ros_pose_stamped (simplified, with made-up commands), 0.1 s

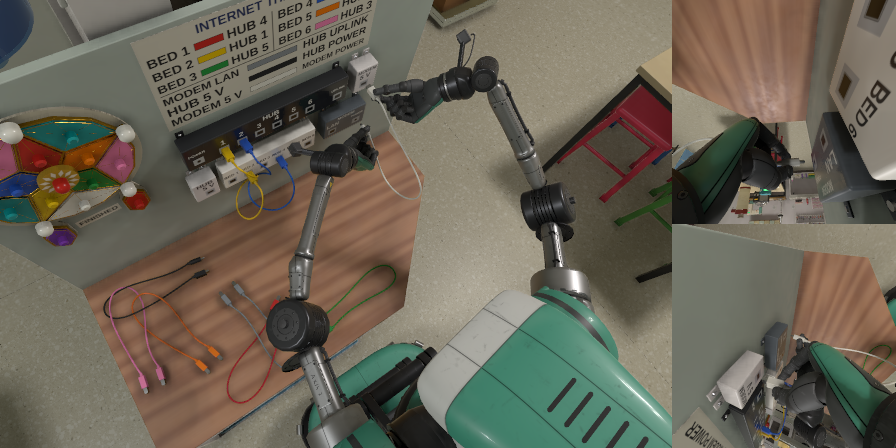R 670 -221 352, 53 84 -5, 7 -10 -99, 0, tips 17 36 124, 17 58 126, 7 45 62, -10 43 56, -22 42 50. L 670 -211 216, 50 -86 -6, 28 9 96, 0, tips 11 -35 125, 16 -55 126, 6 -45 64, -10 -42 56, -22 -42 51. Base. Camera 237 261 1099, 28 -29 -92, -55 -83 9
right_pose: {position: {x: 0.6701, y: -0.2207, z: 0.3521}, orientation: {x: -0.705, y: 0.160, z: -0.230, w: 0.651}}
right_gripper: {position: 0.0002}
right_thumb: {thumb_x: 0.0171, thumb_y: 0.0362, thumb_z: 0.1245}
right_index: {index_x: 0.0169, index_y: 0.0580, index_z: 0.1257}
right_middle: {middle_x: 0.0067, middle_y: 0.0448, middle_z: 0.0621}
right_ring: {ring_x: -0.0097, ring_y: 0.0433, ring_z: 0.0556}
right_little: {little_x: -0.0220, little_y: 0.0416, little_z: 0.0501}
left_pose: {position: {x: 0.6702, y: -0.2109, z: 0.2159}, orientation: {x: 0.670, y: 0.288, z: 0.082, w: 0.679}}
left_gripper: {position: 0.0002}
left_thumb: {thumb_x: 0.0113, thumb_y: -0.0349, thumb_z: 0.1246}
left_index: {index_x: 0.0160, index_y: -0.0553, index_z: 0.1260}
left_middle: {middle_x: 0.0065, middle_y: -0.0450, middle_z: 0.0636}
left_ring: {ring_x: -0.0096, ring_y: -0.0421, ring_z: 0.0561}
left_little: {little_x: -0.0217, little_y: -0.0416, little_z: 0.0507}
base: {forward: 0.0000, left: 0.0000, turn_left: 0.000}

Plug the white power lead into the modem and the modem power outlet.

right_pose: {position: {x: 0.6700, y: -0.2205, z: 0.3523}, orientation: {x: -0.705, y: 0.160, z: -0.230, w: 0.652}}
right_gripper: {position: 0.0000}
right_thumb: {thumb_x: 0.0182, thumb_y: 0.0507, thumb_z: 0.1195}
right_index: {index_x: 0.0188, index_y: 0.0425, index_z: 0.1196}
right_ring: {ring_x: -0.0098, ring_y: 0.0434, ring_z: 0.0555}
right_little: {little_x: -0.0217, little_y: 0.0417, little_z: 0.0499}
left_pose: {position: {x: 0.6700, y: -0.2110, z: 0.2161}, orientation: {x: 0.670, y: 0.288, z: 0.081, w: 0.679}}
left_gripper: {position: 0.0000}
left_thumb: {thumb_x: 0.0167, thumb_y: -0.0582, thumb_z: 0.1160}
left_index: {index_x: 0.0198, index_y: -0.0342, index_z: 0.1170}
left_middle: {middle_x: 0.0065, middle_y: -0.0449, middle_z: 0.0634}
left_ring: {ring_x: -0.0097, ring_y: -0.0423, ring_z: 0.0560}
left_little: {little_x: -0.0214, little_y: -0.0416, little_z: 0.0506}
